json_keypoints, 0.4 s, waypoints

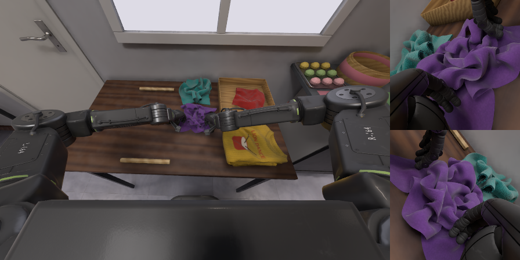R 479 -71 787, 0 0 -100, 93 37 0, 36, tips 13 15 105, 18 64 105, 3 64 106, -10 64 102, -23 66 92. L 496 76 787, 0 1 -100, -87 49 1, 40, tips 13 -13 104, 17 -66 106, 3 -66 105, -11 -66 102, -23 -68 92. Base. Head 0 58. Camera 123 0 1336, 53 0 -85, 0 -100 0
{"right": {"points": [479.2, -71.1, 907.2, 453.0, -81.2, 787.2, 505.3, -60.5, 787.3], "thumb": [12.6, 14.8, 104.8], "index": [17.5, 63.6, 105.0], "middle": [3.4, 63.6, 105.5], "ring": [-10.3, 63.9, 102.1], "little": [-23.1, 65.9, 91.6]}, "left": {"points": [496.8, 74.9, 906.6, 470.1, 90.5, 786.8, 522.3, 60.7, 786.4], "thumb": [12.7, -13.1, 104.1], "index": [17.4, -65.6, 105.5], "middle": [3.4, -66.1, 105.1], "ring": [-10.6, -66.4, 102.3], "little": [-22.7, -67.8, 91.6]}, "base": [0.0, 0.0, 0.000], "head": [0.002, 1.011]}

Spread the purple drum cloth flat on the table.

{"right": {"points": [486.6, -67.8, 897.3, 460.3, -77.7, 777.3, 512.7, -57.4, 777.3], "thumb": [12.7, 14.8, 104.8], "index": [17.5, 63.8, 105.0], "middle": [3.4, 64.2, 104.8], "ring": [-10.4, 63.8, 102.2]}, "left": {"points": [498.8, 73.3, 896.5, 472.1, 88.8, 776.7, 524.4, 59.1, 776.4], "thumb": [12.8, -12.7, 104.0], "index": [17.5, -65.6, 105.3], "middle": [3.5, -66.2, 105.1], "ring": [-10.6, -66.2, 102.3], "little": [-22.8, -67.8, 91.6]}, "head": [0.003, 1.010]}
